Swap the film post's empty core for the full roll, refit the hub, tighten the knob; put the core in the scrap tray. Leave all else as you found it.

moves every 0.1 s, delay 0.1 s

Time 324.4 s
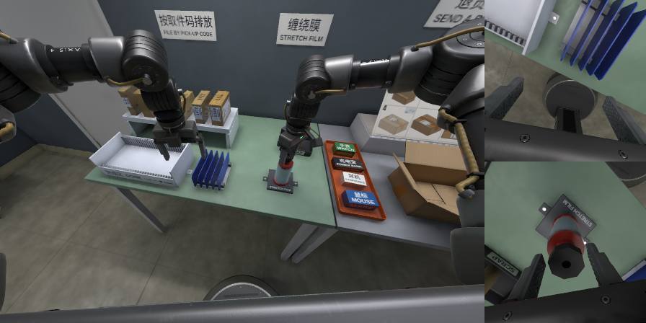C548 R544608353500600500426500433058e593519322 L454595342500600500600500505110e402518313

R499489500500500500540
R501476499500500500538e498479493
R505463496e501466486
R510455492e507464481
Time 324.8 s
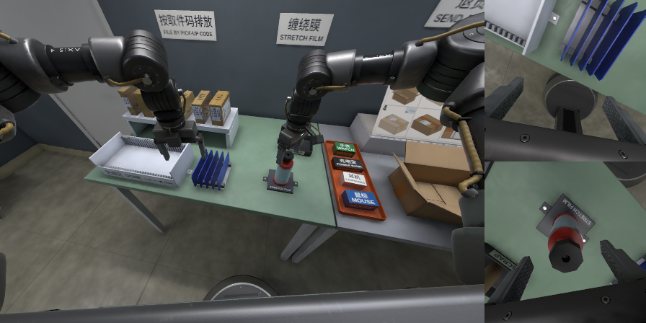C548 R544602352500600500426500433098e593512319 L454596341500600500600500505110e402518313

R518455485e516465476
R526461481e522467472
R527470481e523475474
R521480485e518486482
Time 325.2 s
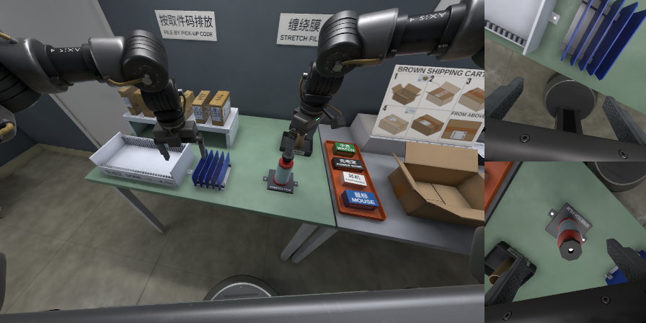C548 R552585347500600500426500433110e601499309 L454596342500600500600500505110e402518313

R511490492
hold
hold
hold
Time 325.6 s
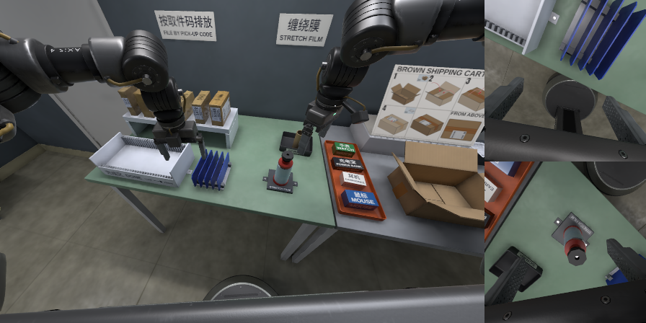C548 R556582344500600500426500433110e604498306 L454596342500600500600500505110e402518313

hold
hold
hold
hold
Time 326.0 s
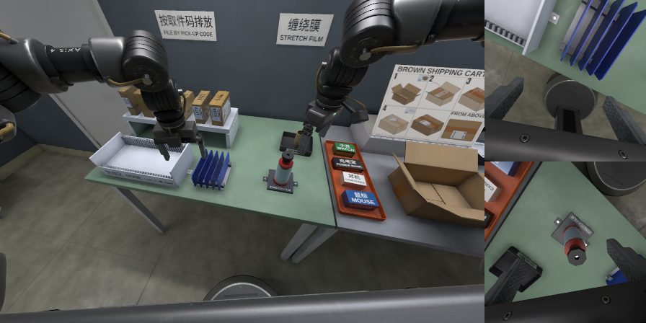C548 R556582344500600500426500433110e604498306 L454596342500600500600500505110e401518313

hold
hold
hold
hold
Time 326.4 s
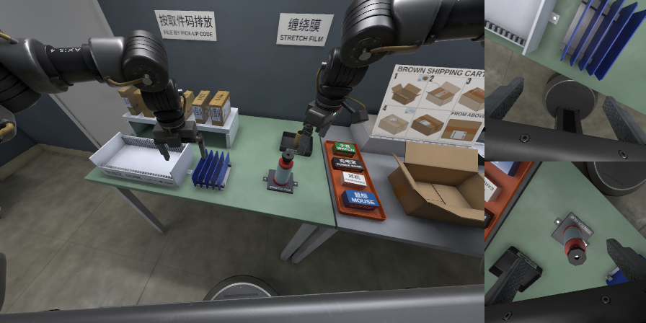C548 R556582344500600500426500433110e604498306 L454596342500600500600500505110e402518313

hold
hold
hold
hold
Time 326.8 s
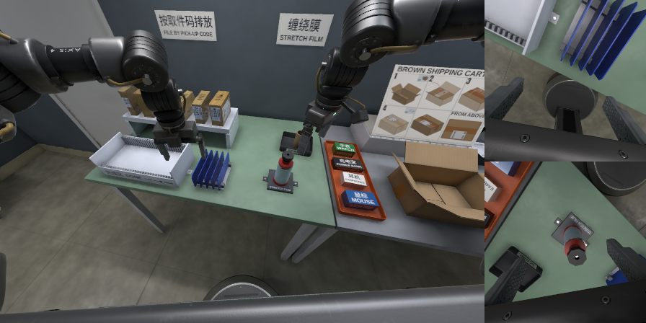C548 R556582344500600500426500433110e604498306 L454596342500600500600500505110e402518313

done
